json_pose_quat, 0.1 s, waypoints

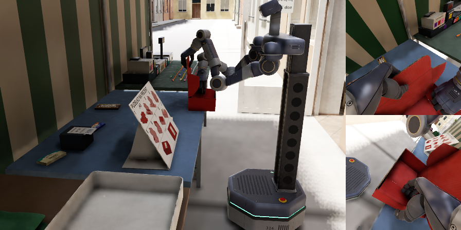R 440 -150 871, 0 -8 -100, 5 100 -8, 51, tips 15 14 125, 21 80 125, 4 80 125, -12 79 122, -27 81 109. L 537 -45 1058, -8 -26 -96, -98 19 3, 0, tips 17 -42 123, 21 -54 126, 4 -51 124, -12 -49 122, -27 -48 109. Base. Camera 412 1985 1398, 11 -94 -31, -99 -11 -1
{"right": {"position": [0.440, -0.150, 0.871], "rotation": [0.002, 0.027, 0.999, -0.042], "gripper": 0.051, "thumb": [0.015, 0.014, 0.125], "index": [0.021, 0.080, 0.125], "middle": [0.004, 0.080, 0.125], "ring": [-0.012, 0.079, 0.122], "little": [-0.027, 0.081, 0.109]}, "left": {"position": [0.537, -0.045, 1.058], "rotation": [0.114, 0.631, -0.764, 0.077], "gripper": 0.000, "thumb": [0.017, -0.042, 0.123], "index": [0.021, -0.054, 0.126], "middle": [0.004, -0.051, 0.124], "ring": [-0.012, -0.049, 0.122], "little": [-0.027, -0.048, 0.109]}, "base": [0.000, 0.000, 0.000]}

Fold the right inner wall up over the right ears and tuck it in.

{"right": {"position": [0.440, -0.157, 0.853], "rotation": [-0.001, 0.018, 0.999, -0.033], "gripper": 0.043, "thumb": [0.015, 0.018, 0.125], "index": [0.021, 0.073, 0.125], "middle": [0.004, 0.081, 0.125], "ring": [-0.012, 0.073, 0.122], "little": [-0.027, 0.075, 0.109]}, "left": {"position": [0.537, -0.046, 1.050], "rotation": [0.117, 0.632, -0.763, 0.070], "thumb": [0.008, -0.068, 0.109], "index": [0.019, -0.033, 0.116], "middle": [0.004, -0.044, 0.120], "ring": [-0.012, -0.046, 0.122]}}
